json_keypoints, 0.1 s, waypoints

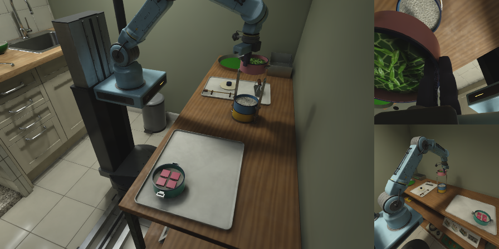R 662 0 306, 2 2 -100, -50 -86 -3, 3. Camera 725 -915 659, -27 74 -61, 94 34 0
{"arm": {"points": [659.7, -2.3, 426.3, 667.6, 10.6, 306.7, 655.8, -9.6, 306.0]}}

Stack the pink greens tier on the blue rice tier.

{"arm": {"points": [658.7, -4.0, 402.0, 666.1, 7.7, 282.4, 656.0, -9.5, 281.7]}}
